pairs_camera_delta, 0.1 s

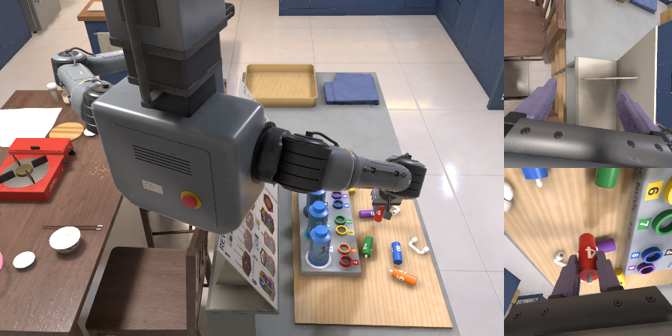R 464 144 1651, 4 49 87, -100 1 4, 29. L -167 -257 1713, 44 37 82, 90 -15 -41, 94. Base. Camera 1304, -2 -76 -65

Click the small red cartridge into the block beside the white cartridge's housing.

R: position x=-16 y=-15 z=-36 rotation rx=-2.4 ry=-8.3 rz=-8.2 grip=-29 | L: position x=+0 y=+0 z=+0 | base forward=+0 left=+0 turn_left=+0.0
